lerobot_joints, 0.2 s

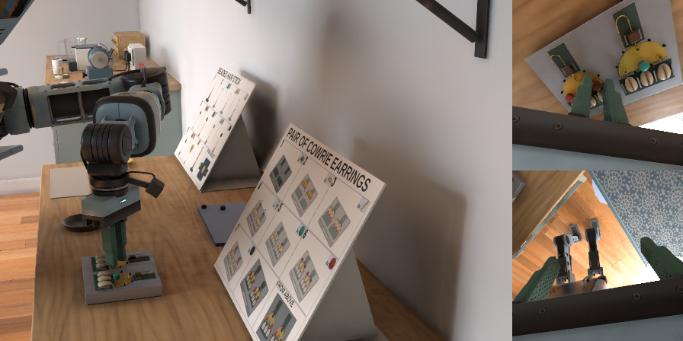R joints 149 52 -76 135 -50 102 -90, 290 -198 252, 0 0 -100, 0 -100 0, 110. L joints 126 30 -99 117 -88 83 -105, 420 92 42, 0 0 -100, -19 -98 0, 16. Torso joints 378. Base. Camera 982 -1059 530, -24 94 -26, 97 25 -2
{"right_j1.pos": 149.1, "right_j2.pos": 51.7, "right_j3.pos": -76.2, "right_j4.pos": 134.6, "right_j5.pos": -49.7, "right_j6.pos": 101.6, "right_j7.pos": -90.4, "right_grip.pos": 100, "left_j1.pos": 125.6, "left_j2.pos": 30.3, "left_j3.pos": -98.7, "left_j4.pos": 117.3, "left_j5.pos": -87.8, "left_j6.pos": 82.8, "left_j7.pos": -104.5, "left_grip.pos": 14, "t1.pos": 377.9, "forward.pos": 0.0, "left.pos": 0.0, "turn_left.pos": 0.0}

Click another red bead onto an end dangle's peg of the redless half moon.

{"right_j1.pos": 149.2, "right_j2.pos": 51.6, "right_j3.pos": -76.2, "right_j4.pos": 134.6, "right_j5.pos": -49.7, "right_j6.pos": 101.5, "right_j7.pos": -90.4, "right_grip.pos": 100, "left_j1.pos": 126.7, "left_j2.pos": 32.1, "left_j3.pos": -97.9, "left_j4.pos": 117.4, "left_j5.pos": -86.3, "left_j6.pos": 83.8, "left_j7.pos": -103.6, "left_grip.pos": 14, "t1.pos": 378.0, "forward.pos": 0.0, "left.pos": 0.0, "turn_left.pos": 0.0}
